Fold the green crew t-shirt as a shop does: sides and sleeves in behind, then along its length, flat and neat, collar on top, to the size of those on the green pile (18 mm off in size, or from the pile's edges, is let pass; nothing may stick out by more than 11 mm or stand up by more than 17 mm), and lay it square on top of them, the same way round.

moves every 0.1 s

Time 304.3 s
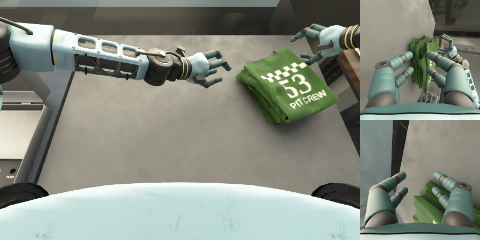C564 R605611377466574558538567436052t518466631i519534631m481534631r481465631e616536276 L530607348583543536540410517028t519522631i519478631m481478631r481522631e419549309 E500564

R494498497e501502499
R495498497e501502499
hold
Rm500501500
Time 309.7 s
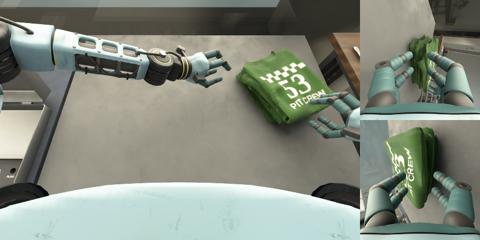C564 R597608312470564570525577441052t518466631i519534631m481534631r481465631e593591202 L531607349583543536540410517028t519522631i519478631m481478631r481522631e419549309 E500564

R496505505
hold
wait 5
R499500500
hold
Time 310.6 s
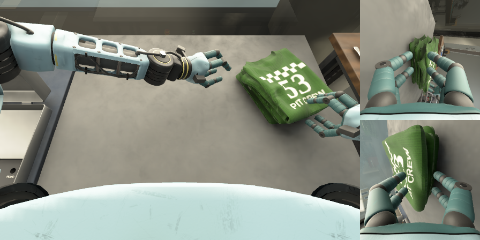C564 R597610313470564570525577441052t518466631i519534631m481534631r481465631e593591203 L531607349583543536540410517028t519522631i519478631m481478631r481522631e419549309 E500564

hold
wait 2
R499499500
R499499501
R498499502
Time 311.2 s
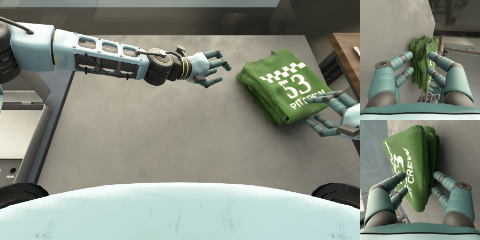C564 R597610314470564570525577441052t518466631i519534631m481534631r481465631e593592203 L531607349583543536540410517028t519522631i519478631m481478631r481522631e419549309 E500564

R498499503
R497499503
R497499503
R497499502
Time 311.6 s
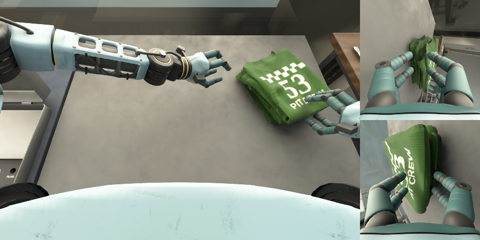C564 R596610315470564570525576441052t518466631i519534631m481534631r481465631e594592204 L531607349583543536540410517028t519522631i519478631m481478631r481522631e419549309 E500564

R498499502
R498499502
R498500503
R497500503
